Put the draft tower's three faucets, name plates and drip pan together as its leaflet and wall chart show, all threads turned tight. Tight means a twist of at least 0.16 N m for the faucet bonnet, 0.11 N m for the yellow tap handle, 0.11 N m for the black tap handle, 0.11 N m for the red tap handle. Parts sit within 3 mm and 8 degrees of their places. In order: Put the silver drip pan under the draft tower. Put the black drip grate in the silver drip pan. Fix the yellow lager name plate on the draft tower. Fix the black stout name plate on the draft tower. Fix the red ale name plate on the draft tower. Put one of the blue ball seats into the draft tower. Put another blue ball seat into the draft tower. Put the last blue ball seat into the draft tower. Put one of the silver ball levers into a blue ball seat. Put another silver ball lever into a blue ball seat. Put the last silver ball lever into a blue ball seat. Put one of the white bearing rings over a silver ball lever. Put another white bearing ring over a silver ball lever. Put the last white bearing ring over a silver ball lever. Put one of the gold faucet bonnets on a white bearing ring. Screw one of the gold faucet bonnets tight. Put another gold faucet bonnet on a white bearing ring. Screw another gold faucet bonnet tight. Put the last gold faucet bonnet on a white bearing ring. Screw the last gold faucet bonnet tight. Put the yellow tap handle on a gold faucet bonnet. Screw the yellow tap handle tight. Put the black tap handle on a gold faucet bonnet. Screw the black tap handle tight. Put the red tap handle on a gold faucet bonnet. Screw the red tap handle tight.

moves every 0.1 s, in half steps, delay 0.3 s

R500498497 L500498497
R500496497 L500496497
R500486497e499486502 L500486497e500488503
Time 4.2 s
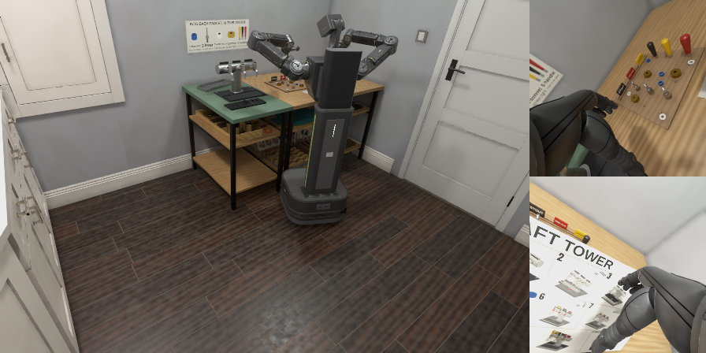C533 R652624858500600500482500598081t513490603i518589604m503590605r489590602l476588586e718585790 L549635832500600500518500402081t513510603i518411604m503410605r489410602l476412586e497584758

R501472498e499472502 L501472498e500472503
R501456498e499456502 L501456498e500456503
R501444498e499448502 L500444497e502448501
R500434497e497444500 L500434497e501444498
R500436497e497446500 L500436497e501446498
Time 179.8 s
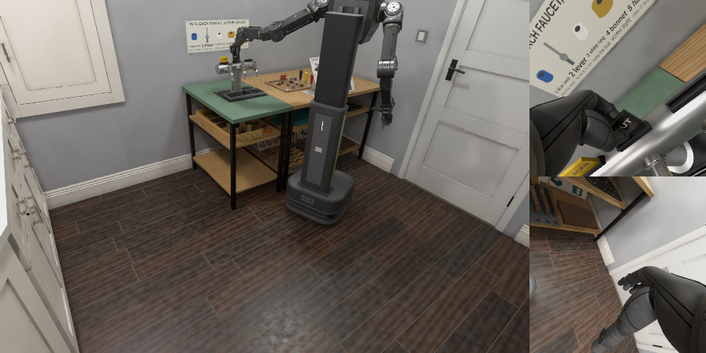C533 R715699722511598484545510589081t513490603i518589604m503590605r489590602l476588586e674596670 L460625837496600497563500422001t514468603i519454605m506455605r492464547l482465543e529571768

L509482496509494524500
hold
Lt501482492m500510494
L502498500
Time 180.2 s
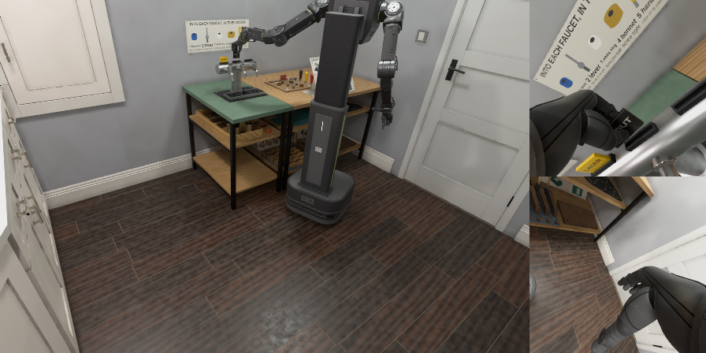C533 R715700721511598484545510589081t513490603i518589604m503590605r489590602l476588586e674596670 L461621836480598502564515425001t514468604i519455606m505455606r492464547l482465543e533576762

hold
hold
hold
L504506501505514497500
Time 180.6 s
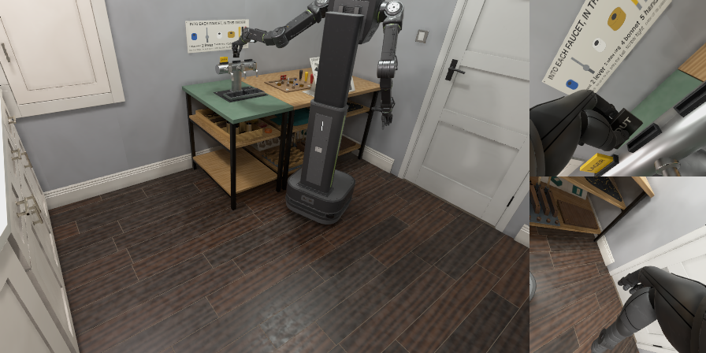C533 R715699722511598484545510589081t513490603i518589604m503590605r489590602l476588586e674596670 L461621836477597503564518426000t513468604i519455606m503456605r492464547l482465543e534578760

L502516500508526493500
L500520500510536492500e493488503
L498520498512536492500t500482492m502510495e497500514
L500518500510526494500
L502514500t499482492m500509495
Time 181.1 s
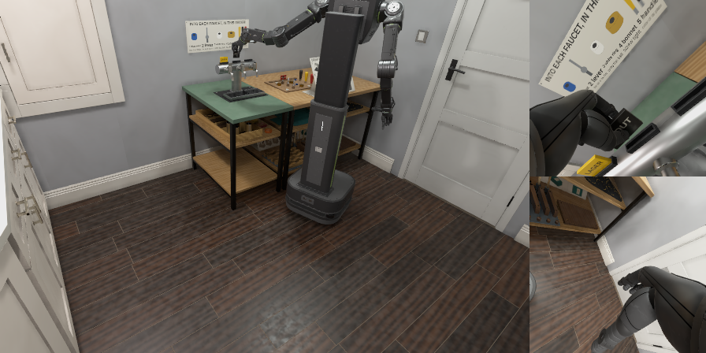C533 R715700722511598484545510589081t513490603i518589604m503590605r489590602l476588586e674596670 L461623836480598507558518420000t513469604i519455606m503456605r492464547l482465543e533576760

L505510503t499481492m498506497
L507504504
L505502503503502497500i498510496m499509495
L502502500506502493500
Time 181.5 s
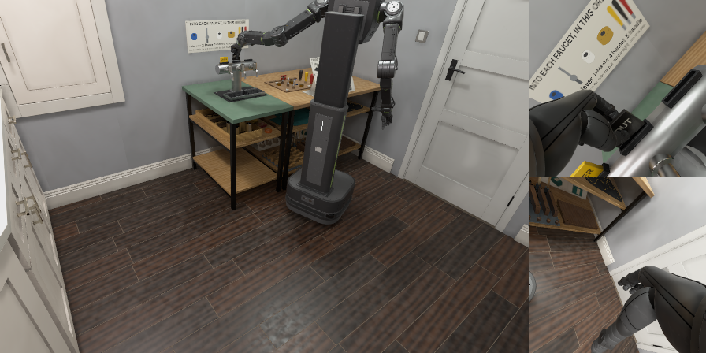C533 R715699721511598484545510589081t513490603i518589604m503590605r489590602l476588586e674596670 L461626836485598514547520414001t513469604i519456605m507456605r492464547l482465543e533577762

L503502497506502493500
L503502495t502482492i499509496m500511494
L506502493502500498500
L505502495498500498500
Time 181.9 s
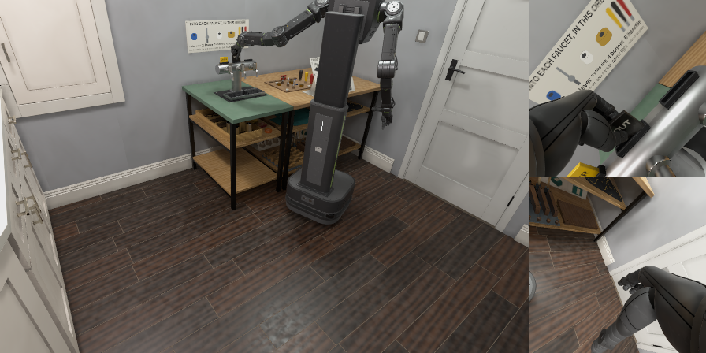C533 R715700722511598484545510589081t513490603i518589604m503590605r489590602l476588586e674596670 L461626836486598516546521414001t511468604i519456605m505454606r492464547l482465543e533577763

L502502500490500492500m498509496
L497504505479500485500
L494504509470500479500
L494506511468500479500
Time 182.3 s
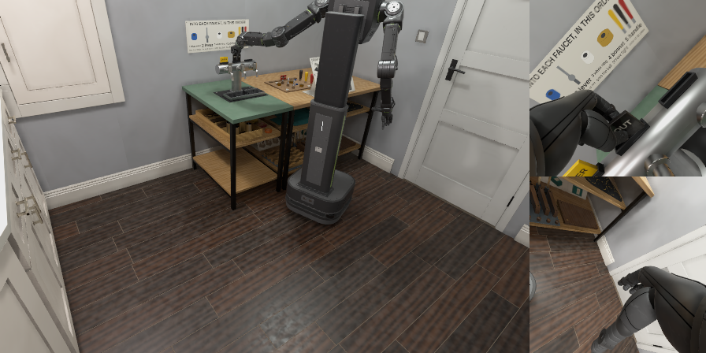C533 R715700722511598484545510589081t513490603i518589604m503590605r490590602l476588586e674596671 L462626835489598518547521414000t512468604i519456605m508455605r492464547l482465543e534577762

L494510509475500484500
L494514507
L497516503
hold
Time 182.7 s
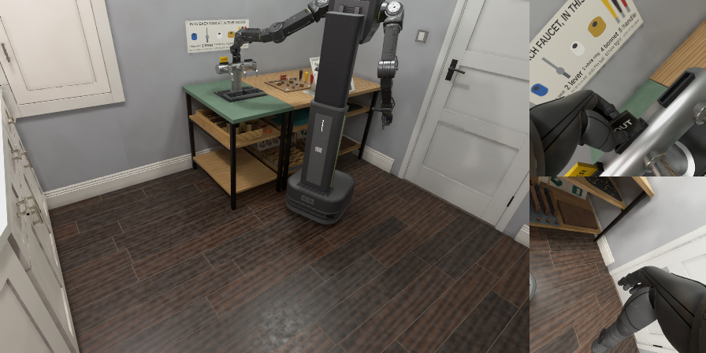C533 R715700721511598484545510589081t513490603i518589604m503590605r489590602l476588586e674596671 L461627836500600502547502412000t512468603i519456605m507455606r492464547l482465543e528570772

hold
hold
L498508500t502482493m497509495
L498500500
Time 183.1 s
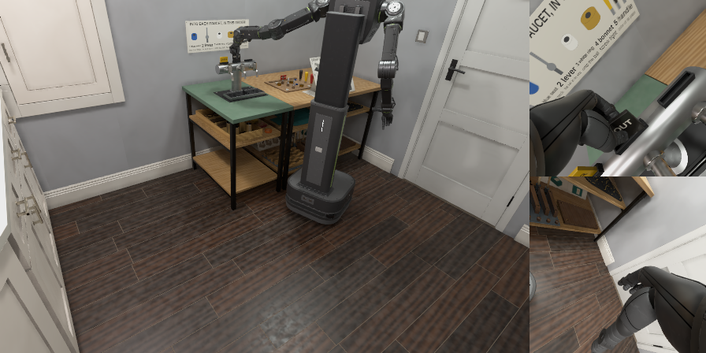C533 R715700721511598484545510589081t513490603i518589604m503590605r489590602l476588586e674596671 L461627837502600499547498412000t512469603i519456605m507455606r492464547l482465543e528569774

L498492500t503482493m498510495
L498484498502500500500m500511494
L503480495511504506500
L510476492521508515500
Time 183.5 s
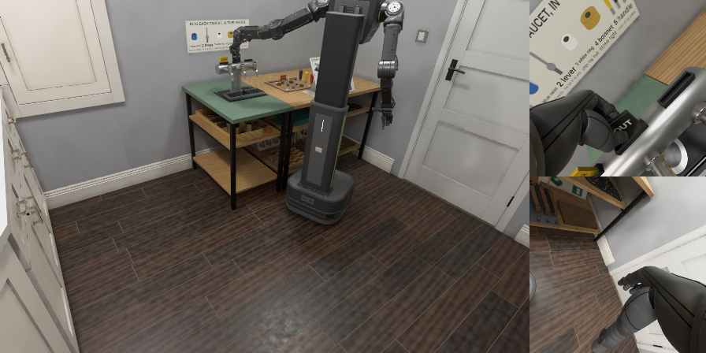C533 R715700722511598484545510589081t513490603i518589604m503590605r489590602l476588586e674596670 L461626837502600498548497412001t512469604i519456605m504455606r492464547l481465543e528569774

L514478491530512523500
L514480491532514523500m497509495
L510486494523510517500
hold
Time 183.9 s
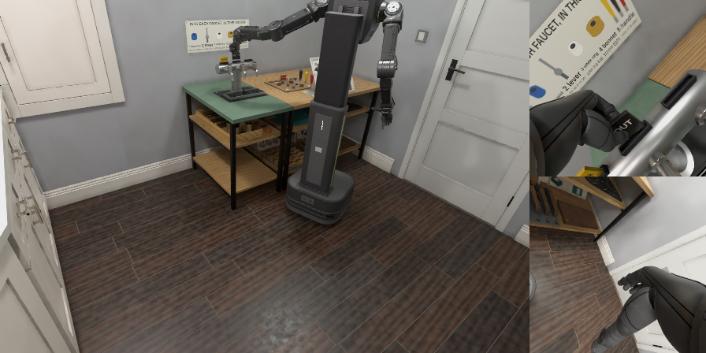C533 R715699722511598484545510589081t513490603i518589604m503590605r489590602l476588586e674596670 L461624836498600505545506411001t513469604i519456605m507455605r492464547l482465543e528570770

Lm499511493
hold
hold
Lm503511494
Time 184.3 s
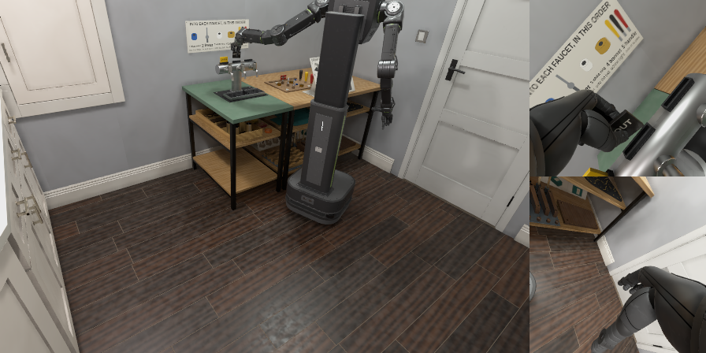C533 R715699721511598484545510589081t513490603i518589604m503590605r489590602l476588586e674596670 L461622836489598517539520410001t512469604i519456605m504455605r492464547l481465543e532575763

L504502499500498500500
L504508499500492498500t500481492i498510496
L504512501500488498500m501509495
L504514501502486498500
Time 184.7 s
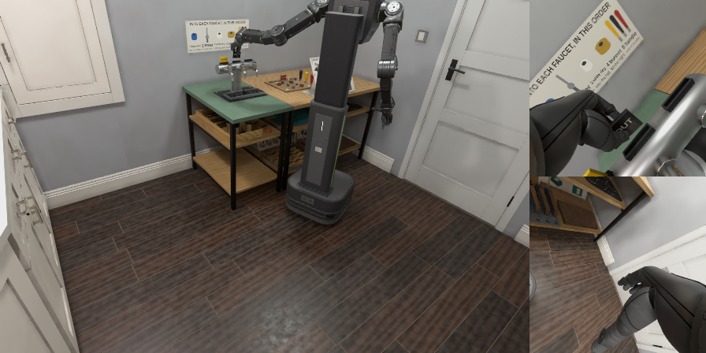C533 R715699722511598484545510589081t513490603i518589604m503590605r489590602l476588586e674596670 L461622836489598518539521410000t514469604i519455605m502457604r492464547l482465543e532575762

L504516501502488498500
L504516499
L506512501t499481492m502510494
L507508504
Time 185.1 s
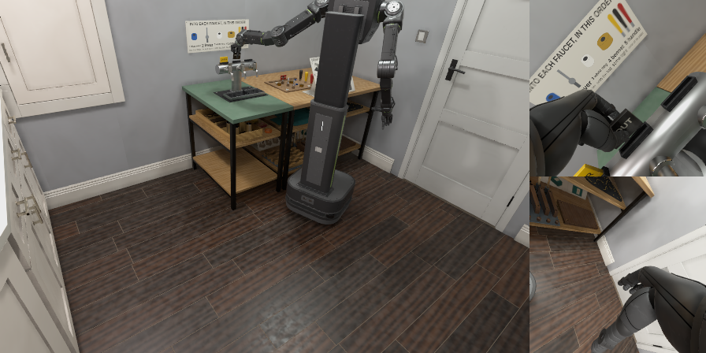C533 R715699722511598484545510589081t513490603i518589604m503590605r489590602l476588586e674596670 L462624836489598518546521414000t513469604i520455605m502457604r492464547l481465543e533577762

L507504504500500498500m501509495
L504502501504502493500m498505498
L502500498506502491500
L503500497
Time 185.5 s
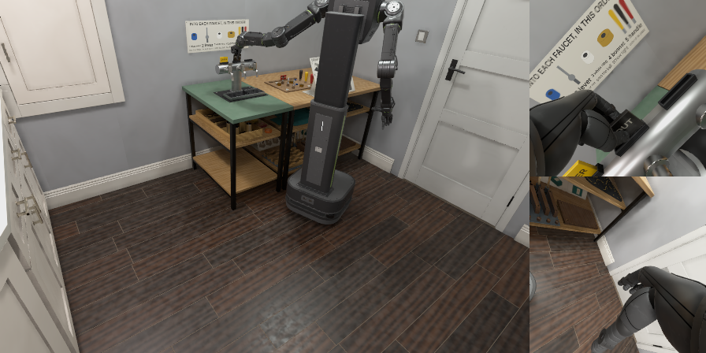C533 R715699722511598484545510589081t513490603i518589604m503590605r489590602l476588586e674596670 L462626836489598518547521414001t513470604i520456605m507457604r492464547l482465543e534578762

L505502495m499508496
L506502493
L505502497493502496500
L500502502482502488500
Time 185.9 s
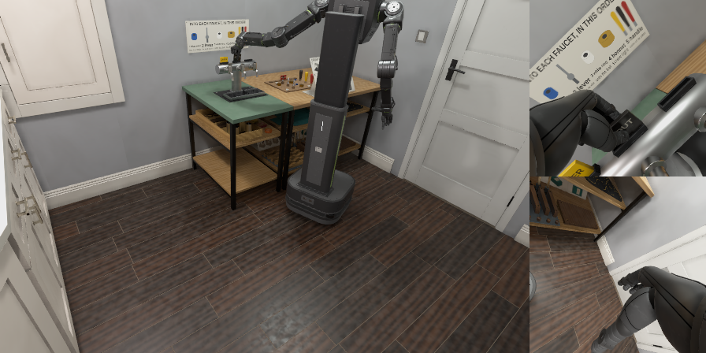C533 R715700722511598484545510589081t513490603i518589604m503590605r489590602l476588586e674596670 L462626836493598521547522415001t513469604i520455605m505456605r492464547l481465543e534578764

L496502507473502482500
L496502509468500479500
L496504509471500481500
L499508506480500487500
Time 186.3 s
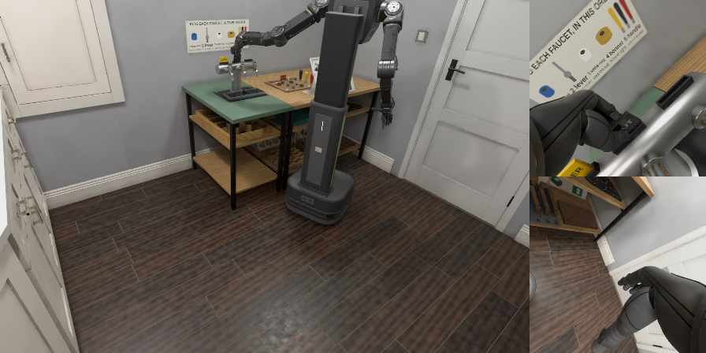C533 R715699722511598484545510589081t513490603i518589604m503590605r489590602l476588586e674596671 L462627836497599516547515413001t513469604i520455606m506456605r492464547l482465543e533577764

L501508504
hold
hold
L502506500
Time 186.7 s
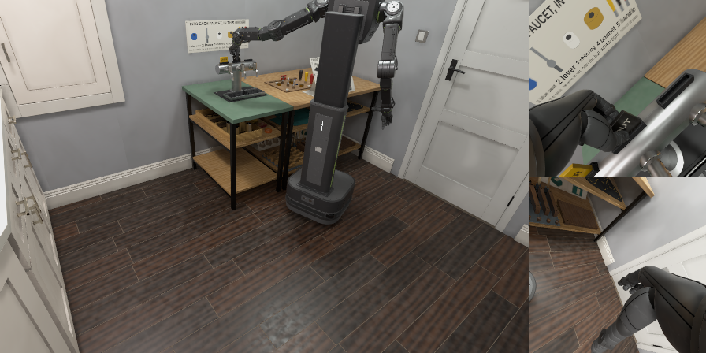C533 R715700722511598484545510589081t513490603i518589604m503590605r489590602l476588586e674596670 L461628837507600502548498412001t513469604i520455605m506457605r492464547l482465543e528570774

hold
hold
L504498501
L504490501
L502484500
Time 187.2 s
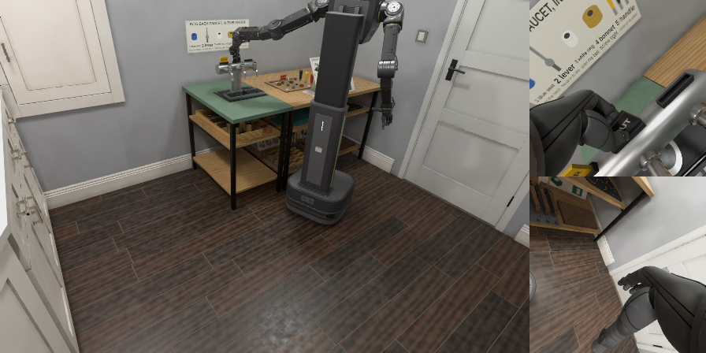C533 R715700721511598484545510589081t513490603i518589604m503590605r489590602l476588586e674596671 L461628837507600501548498412001t513469604i520455605m506457605r492464547l481465543e528569775

L504478499500500502500
L505478497501498513500
L507480495505498524500
L507486495509498533500e522532445
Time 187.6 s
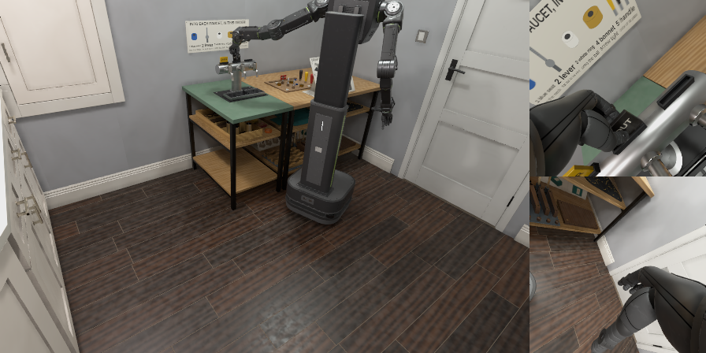C533 R715699722511598484545510589081t513490603i518589604m503590605r489590602l476588586e674596670 L461627837508600501548497412001t513469604i520455605m506456605r492464547l482465543e528569774

L507488495510496537500e526538446
L507488497510496537500e529536451
L509488498509496535500
L506492499507498524500
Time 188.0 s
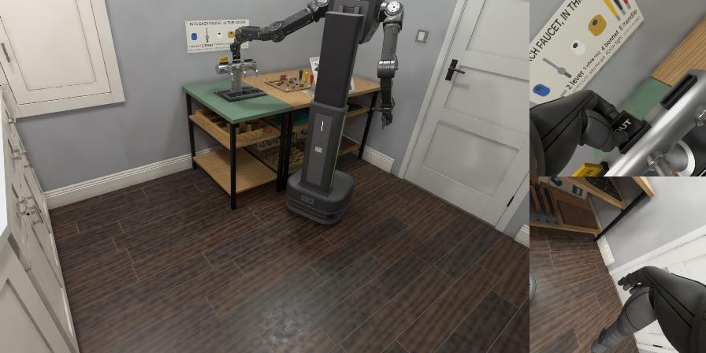C533 R715699721511598484545510589081t513490603i518589604m503590605r489590602l476588586e674596670 L461624836494600504549506413001t512469604i520456605m506455606r492464547l482465543e529571767

L506496499503500513500
hold
hold
L502498500
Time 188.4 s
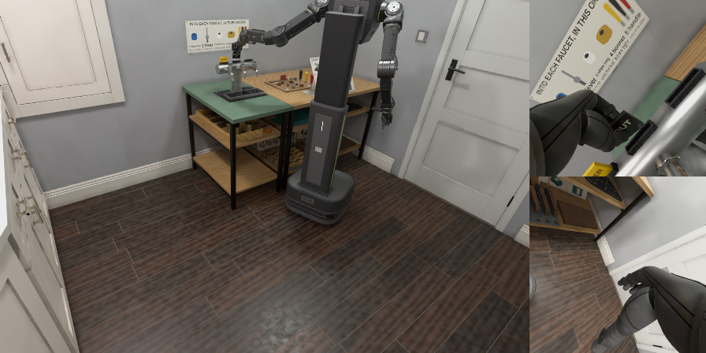C533 R715699722511598484545510589081t513490603i518589604m503590605r489590602l476588586e674596671 L461622836476597508548519415001t512469604i520456605m506455606r492464547l482465543e534576760

hold
L502500498504496501500
L502506498510490500500
L500514498516486500500
L500516498521484498500
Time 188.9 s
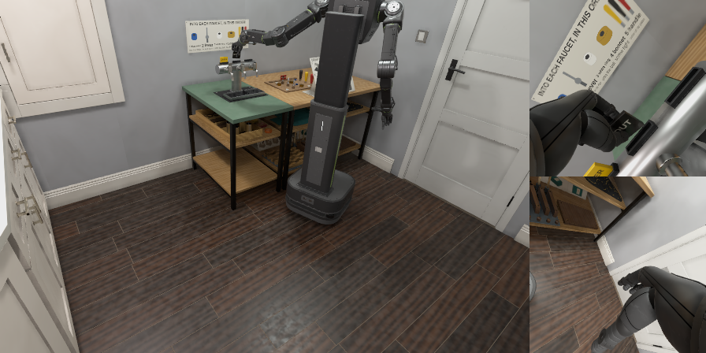C533 R715699722511598484545510589081t513490603i518589604m503590605r489590602l476588586e674596671 L461622836475597508548520415001t512469604i520456605m506455606r492464547l482465543e534577759

L500518498516484500500
L502516498510490500500
L504512501
L507508504
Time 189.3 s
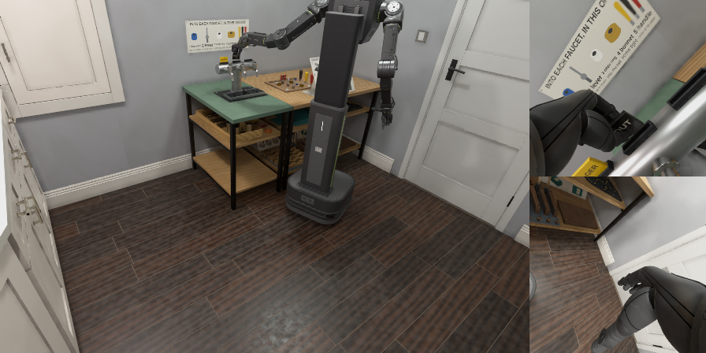C533 R715699722511598484545510589081t513490603i518589604m503590605r489590602l476588586e674596671 L461625836475596515555527421001t512469604i520456605m506455606r492464547l482465543e537580759

L507504504502500498500
L506504501506502493500t502482493m499509495
L502504498506502491500
L502502498
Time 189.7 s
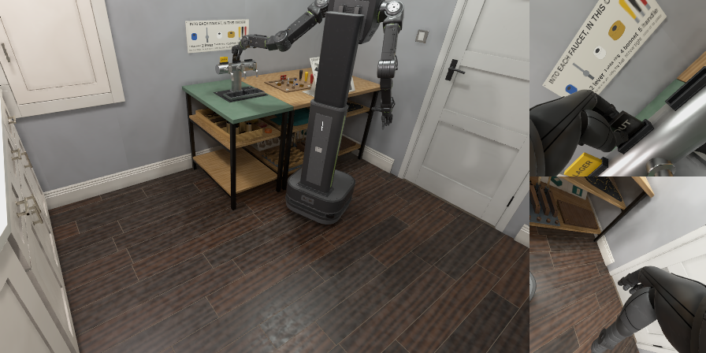C533 R715700721511598484545510589081t513490603i518589604m503590605r489590602l476588586e674596671 L461627836474595517557529423001t511469604i520456605m506455606r492464547l482465543e539583760

L503500497
L505500495
L503500497495502495500
L500502502484502488500
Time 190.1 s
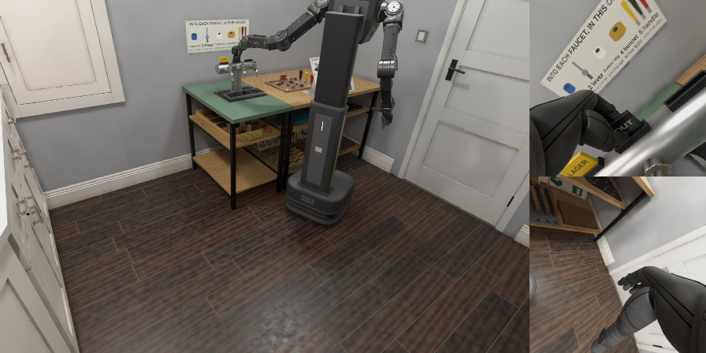C533 R715700722511598484545510589081t513490603i518589604m503590605r489590602l476588586e674596671 L461627836478595520558529424001t512469604i520456605m506455605r492464547l482465543e538582759

L497502505473500482500
L494504509468500479500
L494506509472500479500
L494510507482500488500
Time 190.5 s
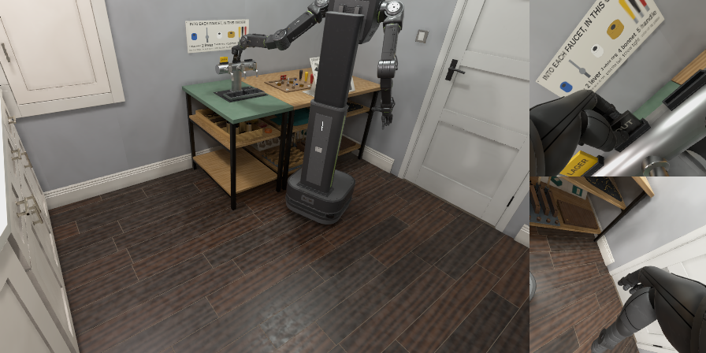C533 R715700721511598484545510589081t513490603i518589604m503590605r489590602l476588586e674596671 L462627836483598514558521422001t512469604i520456605m506455605r492464547l481465543e535579761

L497510503491500494500
hold
hold
L500510502
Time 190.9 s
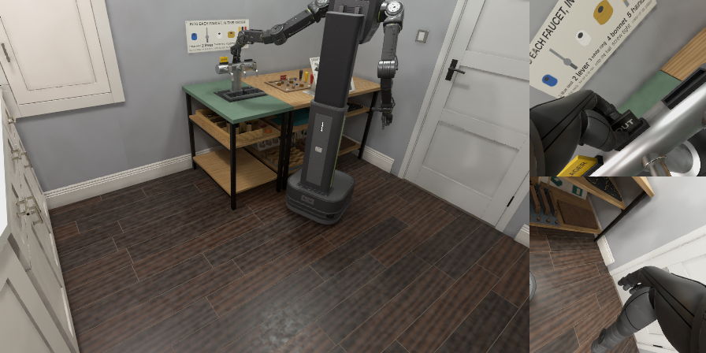C533 R715700722511598484545510589081t513490603i518589604m503590605r489590602l476588586e674596671 L461628836491600502560506420001t512469604i520456605m506456605r492464547l481465543e532575767

Lt502481492
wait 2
L500502500
L500494500
L500488500
L500480500504500501500
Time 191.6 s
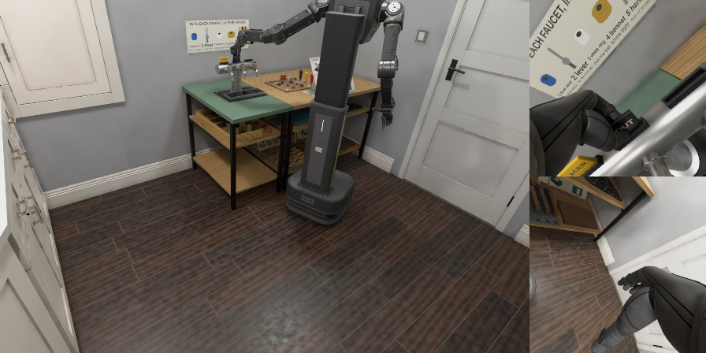C533 R715700721511598484545510589081t513490603i518589604m503590605r489590602l476588586e674596671 L461628836492600501560505420001t513469604i520456605m506456605r492464547l481465543e531574768

L503476497516504501500
L505474495532508505500
L508476492541510507500
L506478491543510507500
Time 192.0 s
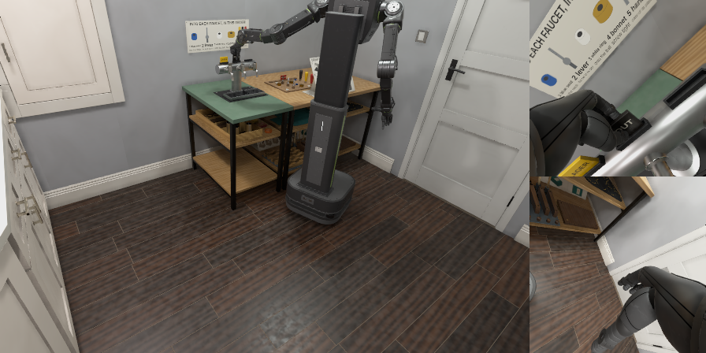C533 R715699722511598484545510589081t513490603i518589604m503590605r490590602l476588586e674596671 L460627836492600501560505420001t513469604i520456605m506455605r492464547l481465543e531574767

L504486493532508505500
L503492497
hold
hold
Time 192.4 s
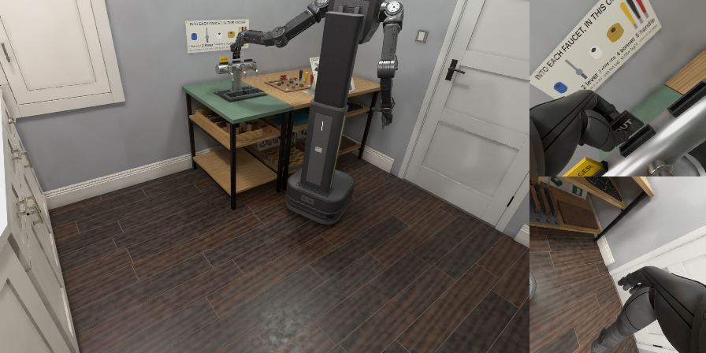C533 R715700721511598484545510589081t513490603i518589604m503590605r489590602l476588586e674596671 L461622836490597524555525420001t513469604i520456605m506455605r492464547l481465543e535579761

hold
L505504503495496505500
L505512503492492510500
L507518506487488513500
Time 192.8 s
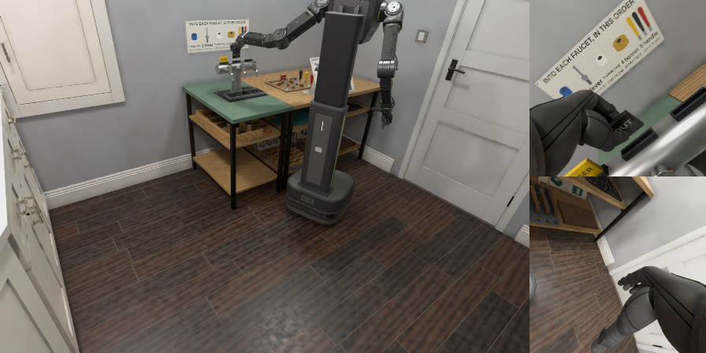C533 R715699722511598484545510589081t513490603i518589604m503590605r489590602l476588586e674596671 L461622835489595528553530421001t513469604i520456605m506455605r492464547l481465543e536580761

L507518506487486513500
L505516505
L505514503
L505510503
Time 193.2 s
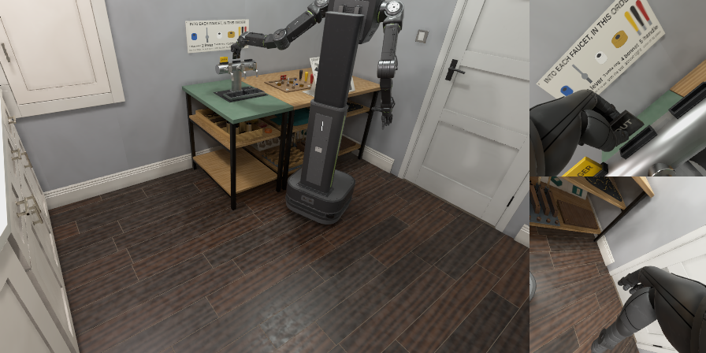C533 R715699722511598484545510589081t513490603i518589604m503590605r489590602l476588586e674596671 L461624836484596524555529422001t513469604i520456605m506455605r492464547l481465543e537580760

L507504504
L505502503503502497500
L504504501506502493500
L504504501506502493500t504482493m498510495
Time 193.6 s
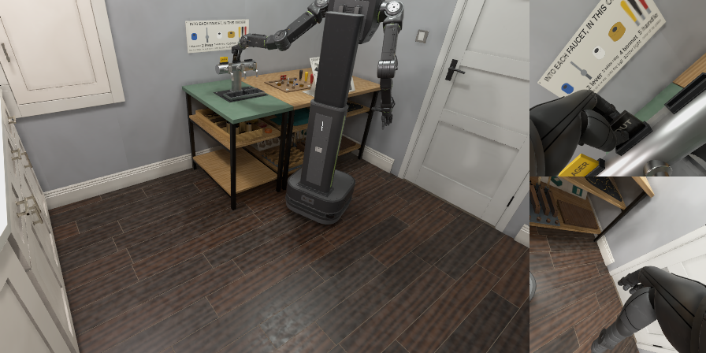C533 R715699722511598484545510589081t513490603i518589604m503590605r489590602l476588586e674596671 L461627836480596519557528423001t512469604i520456605m506455605r492464547l481465543e538582760

L506504499
L507504497
L507504497498502498500
L504504501488502491500
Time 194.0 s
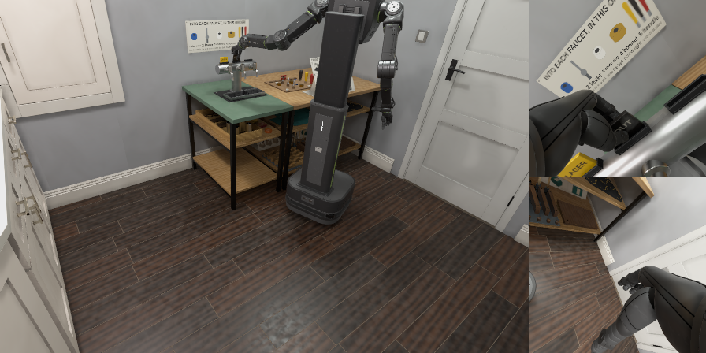C533 R715700721511598484545510589081t513490603i518589604m503590605r489590602l476588586e674596671 L461627836483596522558528423001t512469604i520456605m505455605r492464547l481465543e537582760

L499504506477500485500
L495504511470500479500
L495506513468500477500
L495510511475500482500
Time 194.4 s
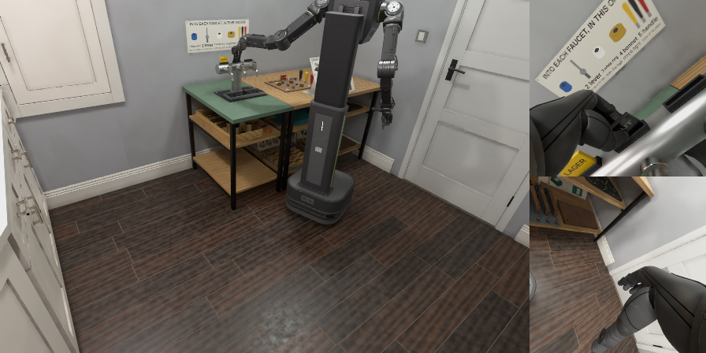C533 R715700721511598484545510589081t513490603i518589604m503590605r489590602l476588586e674596671 L462627835484597521558526423001t513469604i520456605m505456605r492464547l481465543e537581760

L498516510
hold
L501516504t503480492i498508497m500506497
hold
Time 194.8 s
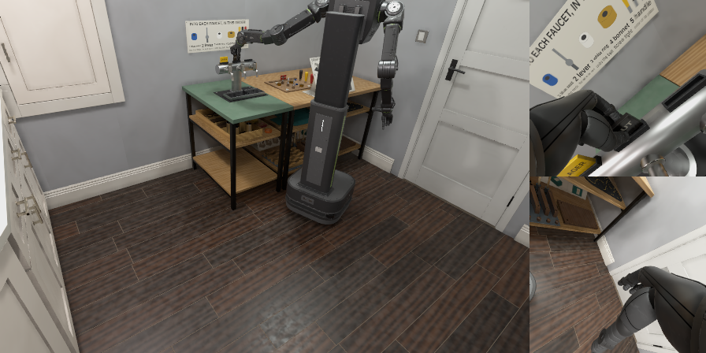C533 R715700721511598484545510589081t513490603i518589604m503590605r489590602l476588586e674596671 L461627836497600504560506420001t513470604i519457605m505457604r492464547l481465543e531574769

hold
L499506504t503479491i499506497m500505498
L499498504
L502490502
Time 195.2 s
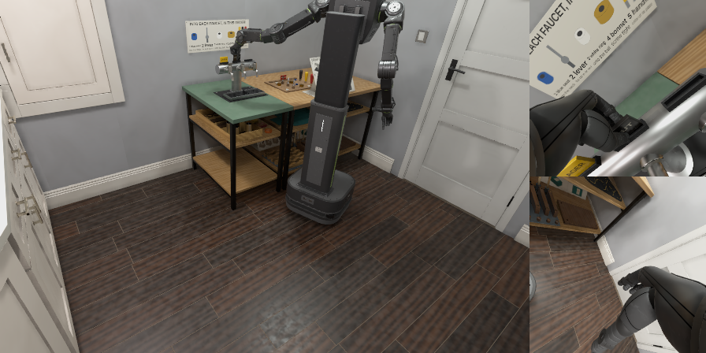C533 R715700721511598484545510589081t513490603i518589604m503590605r489590602l476588586e674596671 L461627836497600503560504420001t512471605i519458605m505458604r492464547l481465543e531574769

L502486502502500502500
L504484499508500510500
L505484495515500518500i498510496
L508486493520500523500
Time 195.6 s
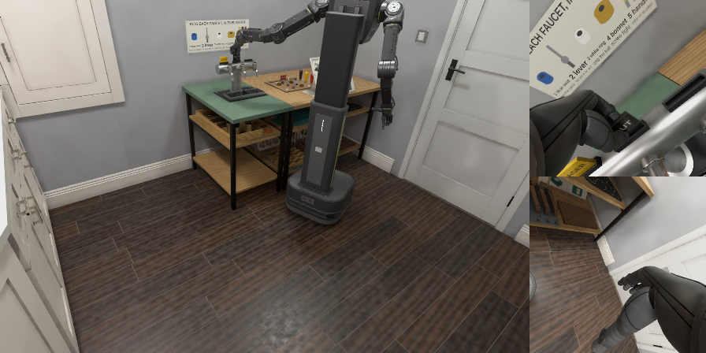C533 R715700721511598484545510589081t513490603i518589604m503590605r489590602l476588586e674596671 L461627837498600502560503420001t513470604i519456605m506457605r492464547l481465543e530574769

L508488493521500525500
L507490495523500527500
L507492495521500527500
L507494497514500519500
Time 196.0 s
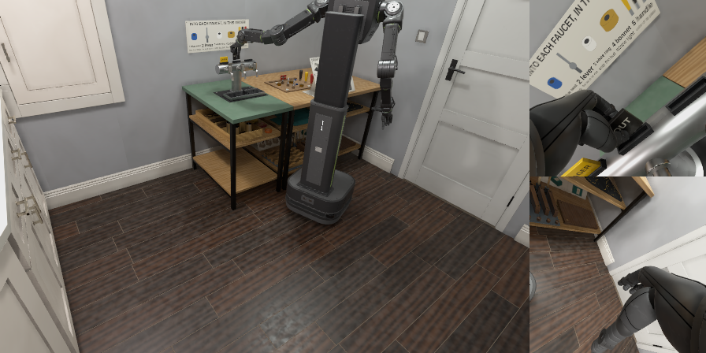C533 R715699722511598484545510589081t513490603i518589604m503590605r489590602l476588586e674596670 L461625837490599509559513420001t513469604i519456605m506456605r492464547l481465543e533576764

L505496497508500510500
hold
hold
hold
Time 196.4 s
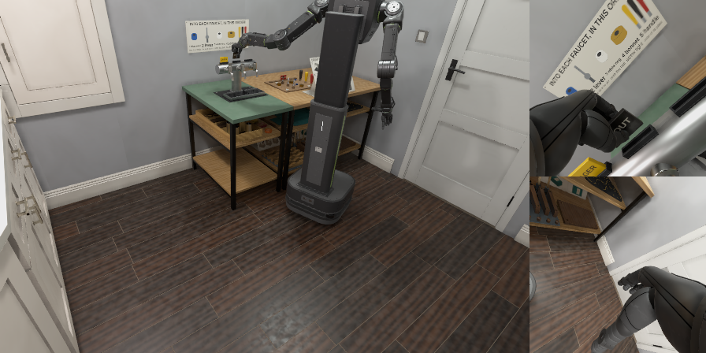C533 R715699722511598484545510589081t513490603i518589604m503590605r489590602l476588586e674596671 L461623836475595520556531423001t513469604i519456605m506456605r492464547l481465543e538581758

Lt501481493m498508496
hold
L504502501
L504506501498504500500m500509494
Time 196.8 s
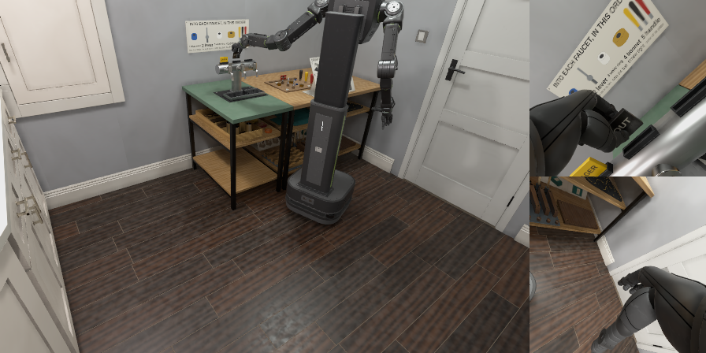C533 R715699722511598484545510589081t513490603i518589604m503590605r489590602l476588586e674596671 L461623836474594521555533423001t513469604i519456605m506456605r492464547l481465543e538582758

L504512501498506500500
L502514500498508502500
L502512498m498508496
hold
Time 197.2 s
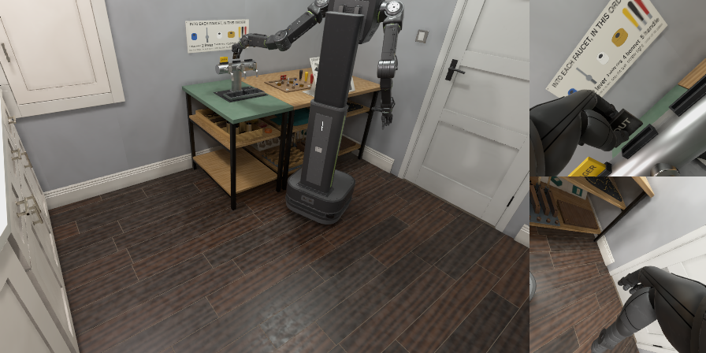C533 R715700722511598484545510589081t513490603i518589604m503590605r489590602l476588586e674596671 L461624836474594521554532423001t513469604i519456605m506456605r492464547l481465543e538582758

hold
Lm500510495
hold
hold
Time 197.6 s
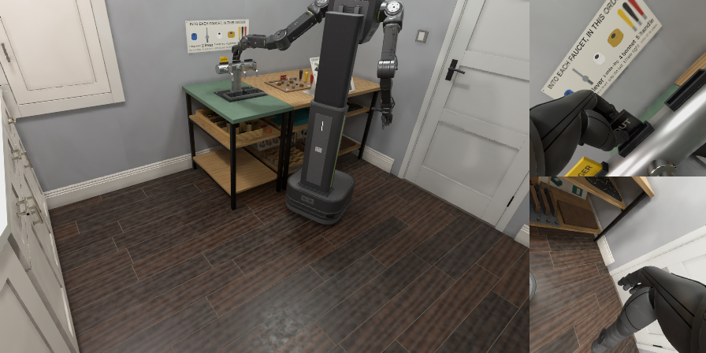C533 R715699722511598484545510589081t513490603i518589604m503590605r489590602l476588586e674596671 L461626836474594521552532421001t512469604i519456605m505455605r492464547l481465543e537581758

L504500501500500498500t502481492m497508496
L504502501
L504504501501498496500
L504504501m499510495
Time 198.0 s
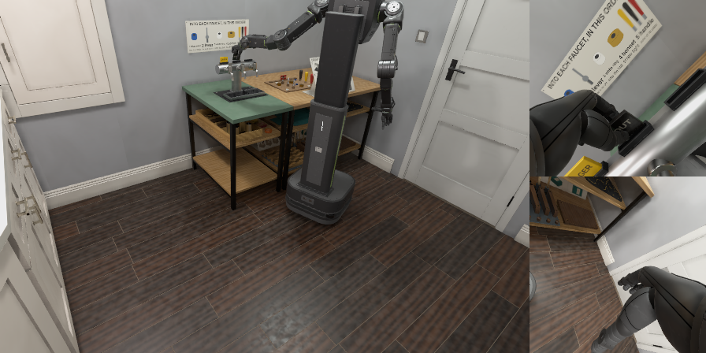C533 R715699722511598484545510589081t513490603i518589604m503590605r489590602l476588586e674596671 L461626836475594521552532421001t513469604i519456605m507455605r492464547l481465543e537581758

L504502501502498498500
hold
hold
hold
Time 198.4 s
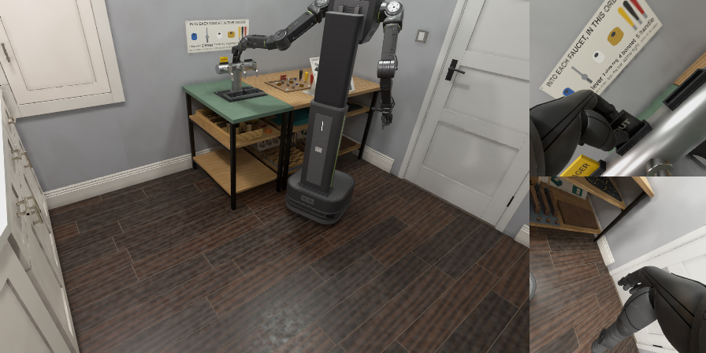C533 R715699722511598484545510589081t513490603i518589604m503590605r489590602l476588586e674596671 L461627836476595522553531421001t512469604i519456605m504455605r492464547l481465543e537581758

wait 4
L504500501498498500500
L506500499
L508502500
L508502500498500498500
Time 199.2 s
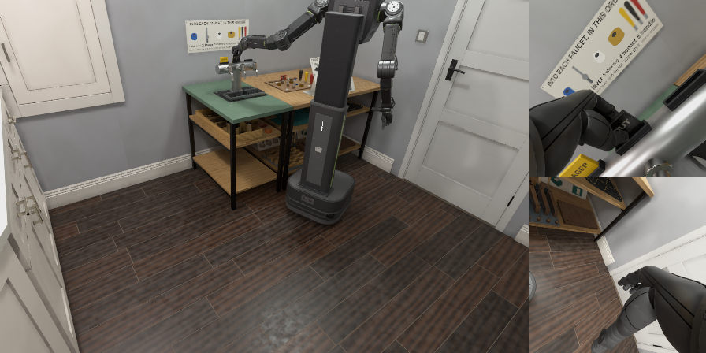C533 R715700721511598484545510589081t513490603i518589604m503590605r490590602l476588586e674596671 L461627836476594522554532422001t512469604i519456605m504456605r492464547l481465543e538581758

L506502501
L502500500499500496500
L502502500497500493500
hold
